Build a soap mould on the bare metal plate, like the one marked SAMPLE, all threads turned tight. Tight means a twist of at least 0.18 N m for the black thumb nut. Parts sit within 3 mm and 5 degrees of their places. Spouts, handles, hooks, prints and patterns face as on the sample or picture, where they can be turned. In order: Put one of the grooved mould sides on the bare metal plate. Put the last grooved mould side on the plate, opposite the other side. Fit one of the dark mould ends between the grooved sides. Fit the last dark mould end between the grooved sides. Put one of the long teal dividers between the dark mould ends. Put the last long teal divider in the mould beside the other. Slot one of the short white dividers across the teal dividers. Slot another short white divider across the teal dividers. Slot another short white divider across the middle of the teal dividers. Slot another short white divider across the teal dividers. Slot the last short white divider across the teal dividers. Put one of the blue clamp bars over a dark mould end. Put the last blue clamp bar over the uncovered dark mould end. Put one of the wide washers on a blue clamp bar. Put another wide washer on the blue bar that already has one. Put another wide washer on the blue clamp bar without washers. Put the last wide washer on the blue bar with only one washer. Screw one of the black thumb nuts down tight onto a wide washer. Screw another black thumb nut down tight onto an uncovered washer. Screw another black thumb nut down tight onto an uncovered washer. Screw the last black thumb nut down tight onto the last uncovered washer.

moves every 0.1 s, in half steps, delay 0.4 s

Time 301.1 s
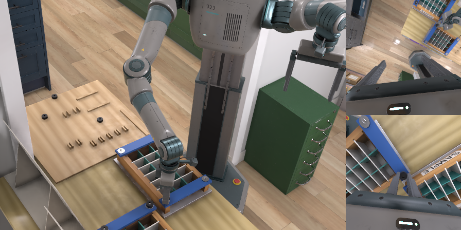C541 R517847533500600500480501402025e485757609 L621722542500600500404500529128e685668598

R500498504500654500500e510506499
R498498503500654500500
R498498503500656500500
R498498503500656500500
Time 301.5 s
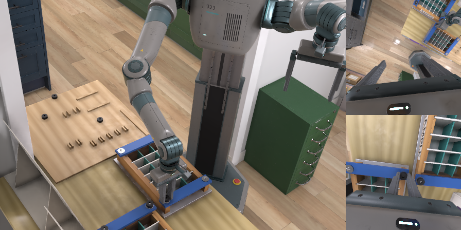C541 R517847533501600500419501442025e484758610 L621722542500600500404500529128e685668598

R498498503500656500500
R498498503500656500500e514510499
R498498503500656500500
R498498503500642500500
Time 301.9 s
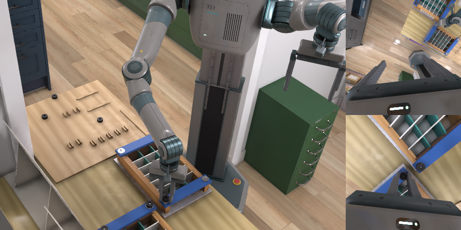C541 R517847533500600500405501533025e484759610 L621722542500600500404500529128e685668598

R498498503500598500500
R498498503500554500500
hold
hold
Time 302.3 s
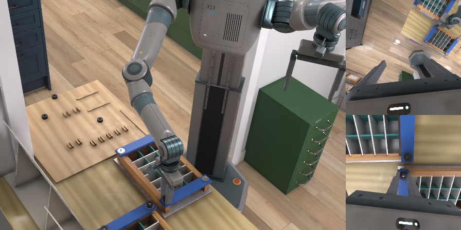C541 R517847533500600499462501593025e485761611 L621722542500600500404500529128e685668598

hold
R498498503500452500510
R498498503500404500500e509490492
R500498504500366500500
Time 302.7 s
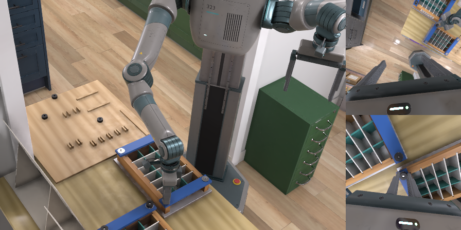C541 R517847533500600499494501600025e485763611 L621722542500600500404500529128e685668598

R500498504500352500500
R501496503500348500500e509484492
R498496503500346500500
R498496503500344500500
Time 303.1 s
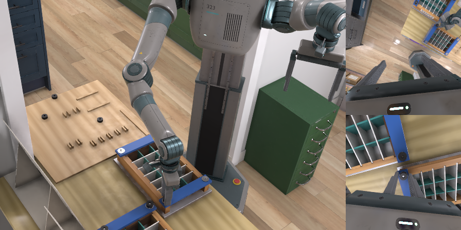C541 R517847533500600499467500594035e485762611 L621722542500600500404500529128e685668598

R500498504500344500500
R501498503500344500500
R501498503500346500500e514490492
R498498503500346500500
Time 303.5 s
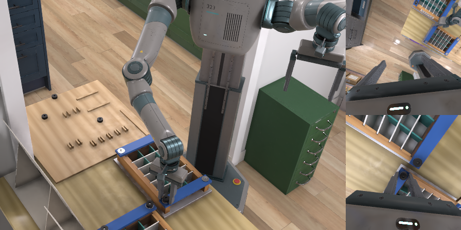C541 R517847533500600500408500539035e485760610 L621722542500600500404500529128e685668598

R498496503500346500500
R498496503500344500500e510488494
R500498504500344500500
R498498503500344500500
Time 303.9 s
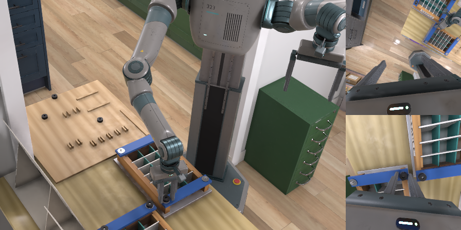C541 R518848533500600500410500456035e485759610 L621722542500600500404500529128e685668598

R498498503500346500500
R498496503498346499500e507494495
R498496503498344499500
R498496503498366499500
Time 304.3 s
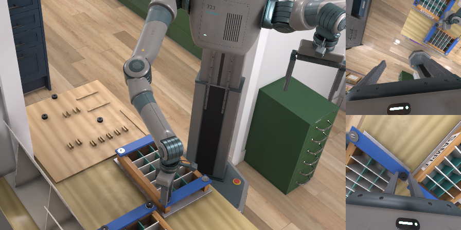C541 R517847533500600501473501404035e485757609 L621722542500600500404500529128e685668598

R500498504500448500500
R500498504500540500483e511502497
R500498504500610500500
R498498503500640500500
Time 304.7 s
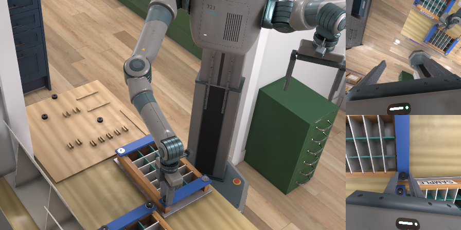C541 R517847533500600500555500416035e485756609 L621722542500600500404500529128e685668598

R498498503500650500500
R498498503500654500492e510506499
R498498503500656500500
R500498504500656500500
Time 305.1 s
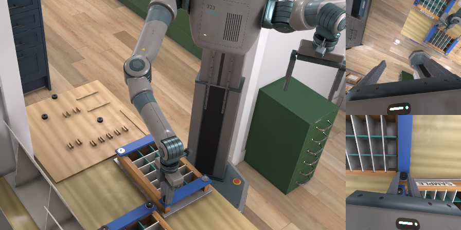C541 R517847533500600500541500409025e485756609 L621722542500600500404500529128e685668598

R500498504500656500500
R500498504500654500500e512508500
R500498504500654500500
R500498504500656500500
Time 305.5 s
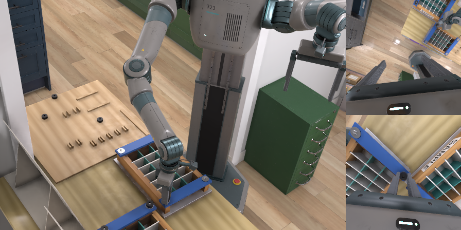C541 R517847533500600500469500405025e485757609 L621722542500600500404500529128e685668598

R500498504500656500500
R500498504500656500500e512508500
R500498504500654500500
R500498504500654500500
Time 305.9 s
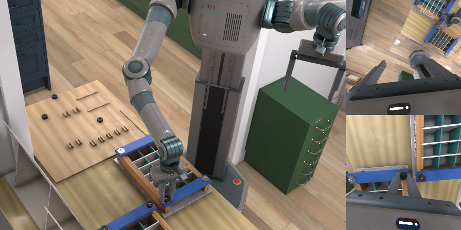C541 R517847533500600500405500470025e485758610 L621722542500600500404500529128e685668598

R500498504500656500500
R500498504500656500500e515510497
R500498504500642500500
R500498504500598500500
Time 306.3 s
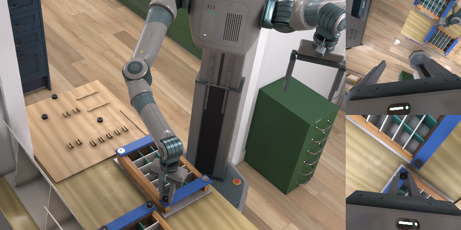C541 R517847533500600500414500552025e485760610 L621722542500600500404500529128e685668598

R500498504500554500500
hold
hold
hold
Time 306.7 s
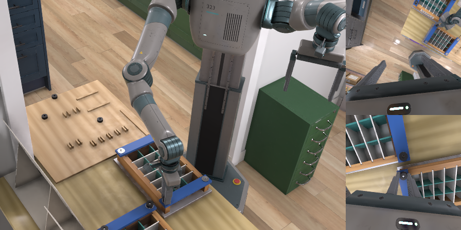C541 R517848533500600500479500598025e485762611 L621722542500600500404500529128e685668598

R500498504500452500510
R501498503500406500500
R498498503500366500500
R496496502500352500500e508486491
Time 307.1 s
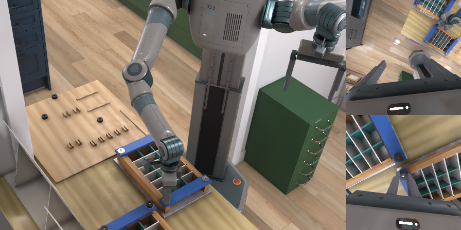C541 R517848533500600499494501600025e485762611 L621722542500600500404500529128e685668598

R496496502500346500500
R496496502500346500500
R498498503500346500500
R500498504500346500500e511488493
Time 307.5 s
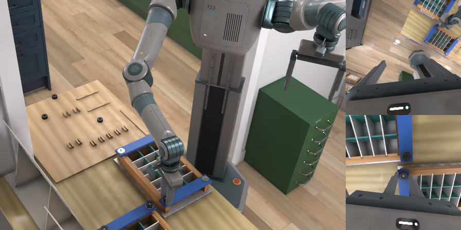C541 R518848533500600499449500586035e485762611 L621722542500600500404500529128e685668598

R500498504500344500500
R501496503500344500500
R500498504500344500500
R498498503500344500500e511490493
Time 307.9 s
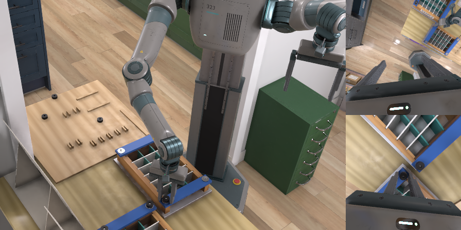C541 R517848533500600500404500529035e485760610 L621722542500600500404500529128e685668598

R498498503500344500500
R498498503500346500500
R498496503500346500500
R498496503498346499500e508492493
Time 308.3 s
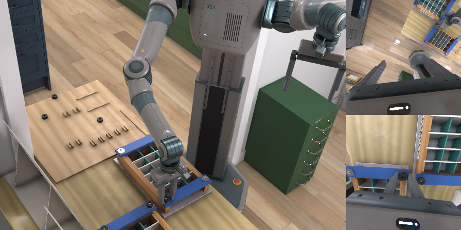C541 R518848533500600500421500438035e485758610 L621722542500600500404500529128e685668598

R498496503498344499500
R498498503498344499500
R498498503500366500500
R500498504500448500500
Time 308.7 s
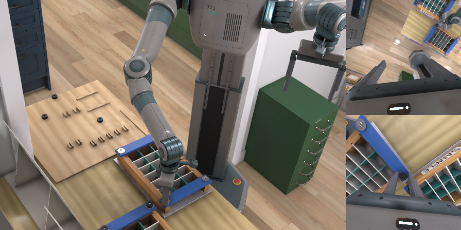C541 R517848533500600501494501400035e485757609 L621722542500600500404500529128e685668598

R500498504500540500484e511500497
R500498504500610500500
R498498503500642500500
R498498503500652500500
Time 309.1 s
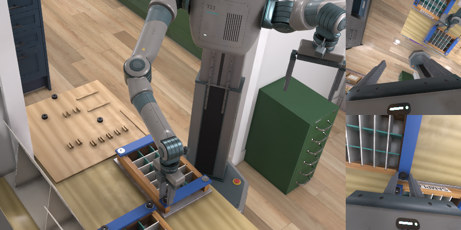C541 R517848533500600500567500426035e485756609 L621722542500600500404500529128e685668598

R498498503500654500500e509508500
R498498503500654500493
R498498503500654500500
R498498503500656500500
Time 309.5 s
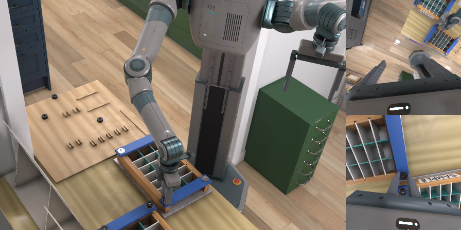C541 R517848533500600501521501402025e485756609 L621722542500600500404500529128e685668598

R498498503500656500500e512508500
R498498503500656500500
R498498503500654500500
R498498503500654500500
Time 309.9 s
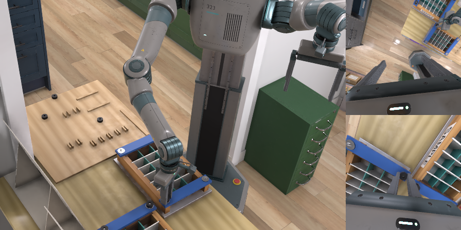C541 R517848533500600500450500413025e485757609 L621722542500600500404500529128e685668598

R498498503500656500500e510508499
R498498503500656500500
R500498504502656501500
R500498504502656501500
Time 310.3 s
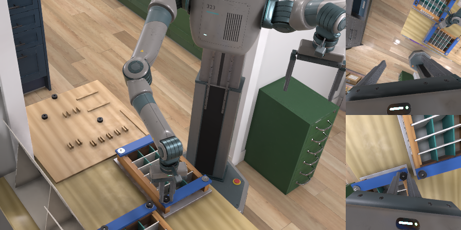C541 R517848533501600500400501491025e485759610 L621722542500600500404500529128e685668598

R500498504502656501500e520508497
R500498504500640500500
R500498504500598500500
R498498503500554500500
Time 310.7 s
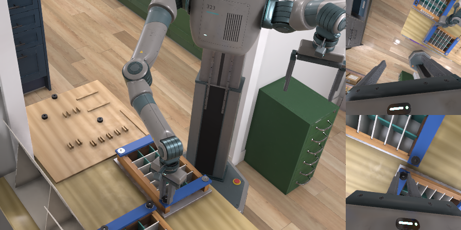C541 R517848533500600499421501561025e485761610 L621722542500600500404500529128e685668598

hold
hold
hold
R501498503500454500510
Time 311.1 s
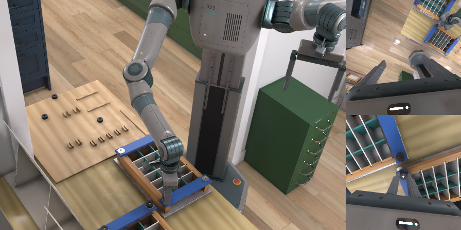C541 R517848533500600500489500599025e485762611 L621722542500600500404500529128e685668598

R501498503500408500500
R501498503500368500500e508488493
R498496503500354500500
R498496503500350500500
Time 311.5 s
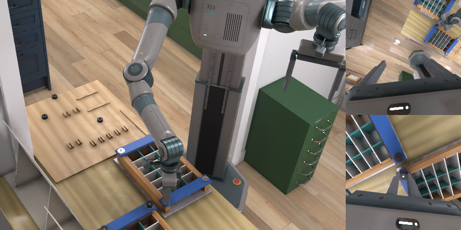C541 R517848533500600500494500600025e486762611 L621722542500600500404500529128e685668598

R497496505500350500500
R498498503500350500500e508488493
R498498503500348500500
R500498504500348500500
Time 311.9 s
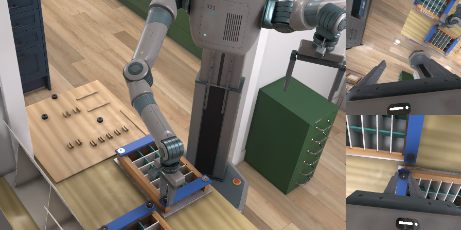C541 R517848533500600500433500574035e485761610 L621722542500600500404500529128e685668598

R500498504500348500500
R500496504500348500500e511490493
R498496503500348500500
R498496503500348500500
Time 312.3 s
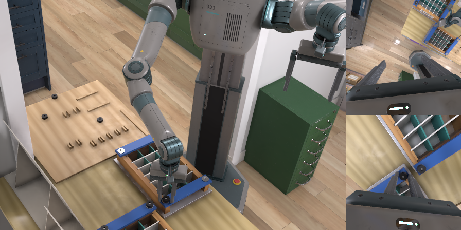C541 R517848533500600500400500501035e485759610 L621722542500600500404500529128e685668598

R500498504500350500500
R498498503500350500500e513492494
R498498503500364500500
R498498503500440500500
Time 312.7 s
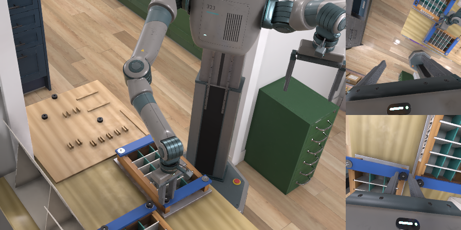C541 R517848533500600500425500434035e485758609 L621722542500600500404500529128e685668598

R498498503500530500483
R498498503500602500500
R498498503498636499500e505506499
R500498504498648499500
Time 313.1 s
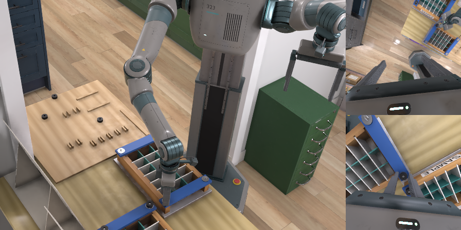C541 R517848533500600501504501400035e485757609 L621722542500600500404500529128e685668598

R498498503500650500500
R500496504500650500500
R498498503500650500500
R499498502500652500500e513508501
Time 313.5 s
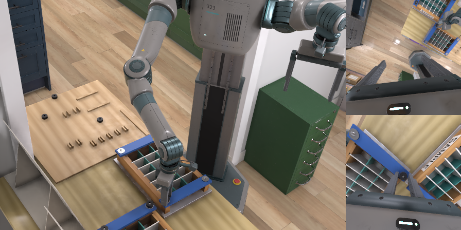C541 R517848533500600500457500410035e485757609 L621722542500600500404500529128e685668598

R498498503500652500500
R498496503500652500490
R498496503500652500500e513506498
R498496503500652500500
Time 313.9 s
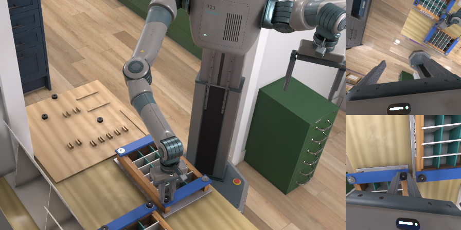C541 R517848533500600500405500470025e485759610 L621722542500600500404500529128e685668598

R500496504500648500500
R500498504500622500500
R500496504500468500500
hold
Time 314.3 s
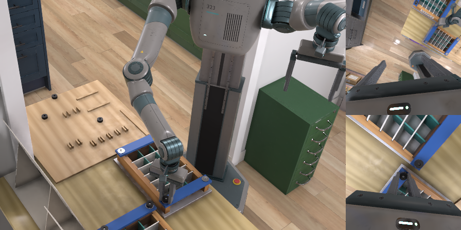C541 R517848533500600500413500550025e485760610 L621722542500600500404500529128e685668598

hold
hold
R498498503
R498498503500500500500
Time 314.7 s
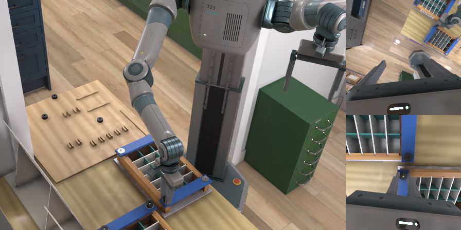C541 R517848533500600500450500587025e486761611 L621722542500600500404500529128e685668598

R498498503500520500500
R498498503498532499500
hold
R498498503500518500500
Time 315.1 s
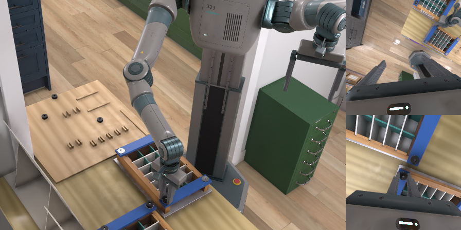C541 R517848533500600500423500564024e485761610 L621722542500600500404500529128e685668598

hold
R498498503500506500500
hold
hold
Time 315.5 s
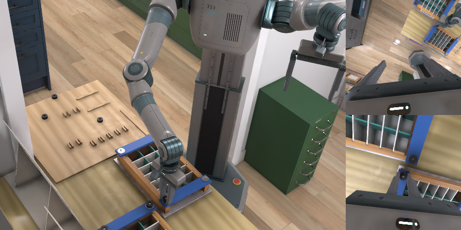C541 R517848533500600500431500573024e485761611 L621722542500600500404500529128e685668598

R498498503500504500511
hold
R500496504
R495484509e494490499
R488468516498500499505e469482501
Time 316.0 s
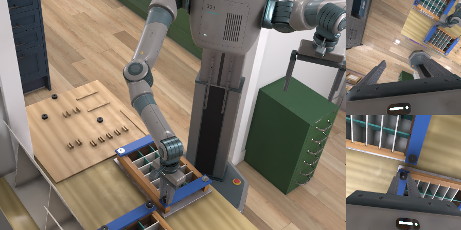C541 R517848533500600500433500574024e485761611 L621722542500600500404500529128e685668598

R466458543498496499500
R441458575500490500500
R414466607500484500500
R395474627501480498500
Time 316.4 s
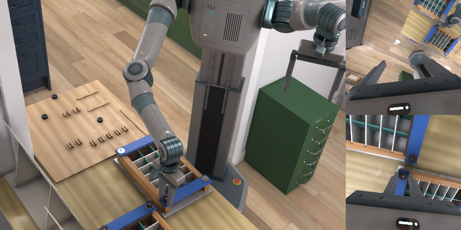C541 R517848533500600500434500575035e485761611 L621722542500600500404500529128e685668598

R386482640501478498500
R384486643503476499500e355492609
R385488646503476499500e363482615
R385488646503476499500
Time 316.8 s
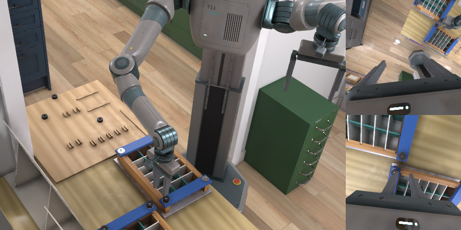C541 R510842542499600499431500572040e469759616 L621722542500600500404500529128e685668598

R385488646503476499500
R385490646503476499500
R383490645503476499500
R383494645503476499500
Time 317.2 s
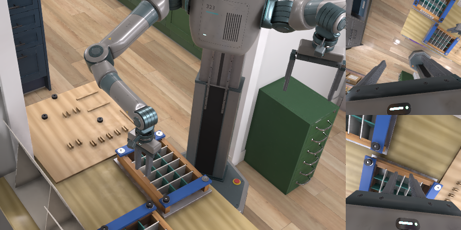C541 R494839560500600499424501564040e444758633 L621722542500600500404500529128e685668598

R383496645502476501500e421460646
R386498644502476501500
R386500644502478501500
R387502643503478499500
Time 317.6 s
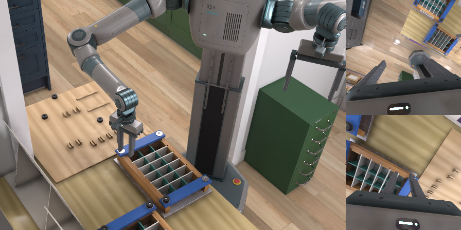C541 R474838585500600499415501553040e426754655 L621722542500600500404500529128e685668598

R387504643503478499500
R387506643500476500500
R387508643500476500500
R385510642500476500500
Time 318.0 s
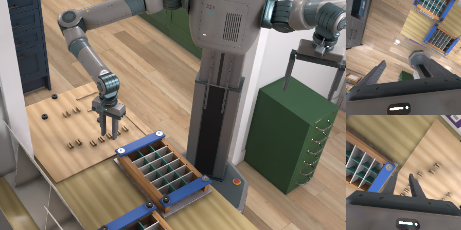C541 R455837608500600499409500541040e414748680 L621722542500600500404500529128e685668598

R386512640500478500500
R388516641500478500500
R388518641502478501500
R388518641502476501500
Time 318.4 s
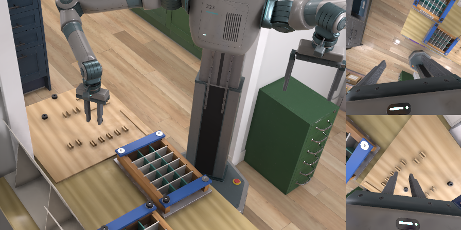C541 R437839630501600500404501529040e408740705 L621722542500600500404500529128e685668598

R388520641501476503500
R388518641499476502500
R388520641499476502500
R388522641500476500500e516466553
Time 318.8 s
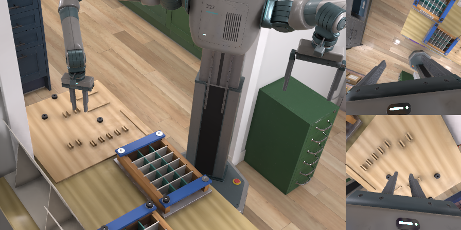C541 R419841652501600500401501517040e409730725 L621722542500600500404500529128e685668598

R391532634500478500500e511480536
R399542624499478502500e505498519
R422550596501484503500
R450556564501488503500
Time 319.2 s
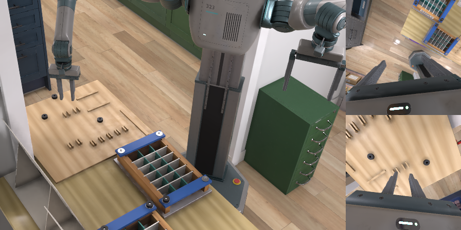C541 R401845674501600500400501504040e412722738 L621722542500600500404500529128e684668598

R476542530
R493524512
hold
hold
